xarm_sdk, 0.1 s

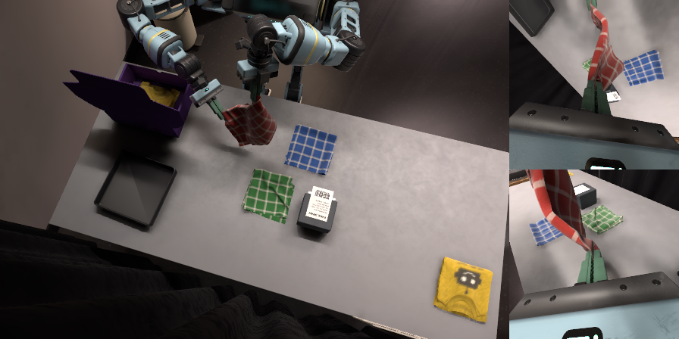R 579 -76 956, 51 70 -51, 84 -52 14, 2. L 583 59 1165, 41 -1 -91, -59 76 -28, 2. Base. Camera 1095 240 2142, -28 -12 -95, -27 96 -4
right.set_servo_cartesian([578.6, -76.1, 956.5, 165.0, -58.4, 71.2])
right.set_gripper_position(17)
left.set_servo_cartesian([582.5, 59.1, 1165.5, -163.2, 17.7, -136.6])
left.set_gripper_position(17)
base.move(0.0, 0.0, 0.0)

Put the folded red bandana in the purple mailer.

right.set_servo_cartesian([578.8, -78.8, 957.8, 163.0, -56.7, 72.5])
right.set_gripper_position(0)
left.set_servo_cartesian([583.1, 64.2, 1158.6, -166.5, 20.2, -145.7])
left.set_gripper_position(14)
base.move(0.0, -0.1, 0.0)
